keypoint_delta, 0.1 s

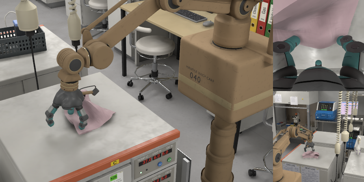R -243 761 1149, -11 99 -6, -1 -7 -100, 100, tips 0 -60 120, 52 30 119, -52 30 119. Camera 1957, 0 49 87, 100 0 0

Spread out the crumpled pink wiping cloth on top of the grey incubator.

R500504500499499504499499495t500500500i500500500m500500500
